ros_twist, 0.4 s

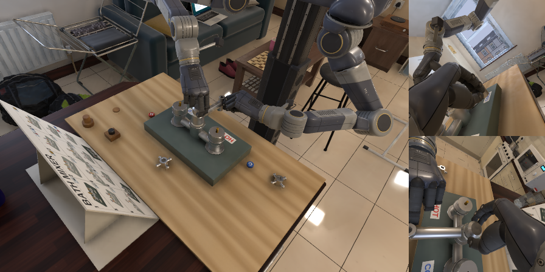R 469 -1 174, 0 1 -100, 45 89 2, 31, tips 14 24 124, 24 69 125, 6 70 125, -9 40 58, -21 41 53. L 345 27 125, 13 -70 -70, -12 69 -71, 0, tips 15 -42 124, 24 -52 125, 6 -50 125, -10 -41 61, -22 -40 55. Base. Camera 938 414 713, -53 -43 -73, -68 73 7

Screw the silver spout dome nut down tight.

right_twist: {linear: {x: -0.001, y: 0.003, z: -0.001}, angular: {x: -0.01, y: 0.01, z: -1.39}}
right_gripper: {position: 0.016}
right_thumb: {thumb_x: 0.001, thumb_y: 0.002, thumb_z: 0.001}
right_index: {index_x: 0.000, index_y: 0.000, index_z: 0.000}
right_middle: {middle_x: 0.000, middle_y: 0.000, middle_z: 0.000}
right_ring: {ring_x: -0.002, ring_y: 0.002, ring_z: -0.002}
right_little: {little_x: -0.001, little_y: 0.002, little_z: -0.002}
left_twist: {linear: {x: 0.000, y: 0.001, z: 0.000}, angular: {x: 0.00, y: 0.00, z: 0.00}}
left_gripper: {position: 0.000}
left_thumb: {thumb_x: 0.000, thumb_y: 0.000, thumb_z: 0.000}
left_index: {index_x: 0.000, index_y: 0.000, index_z: 0.000}
left_middle: {middle_x: 0.000, middle_y: 0.000, middle_z: 0.000}
left_ring: {ring_x: 0.000, ring_y: 0.000, ring_z: 0.000}
left_little: {little_x: 0.000, little_y: 0.000, little_z: 0.000}
cmd_vel: {linear: {x: 0.000, y: 0.000}, angular: {z: 0.000}}
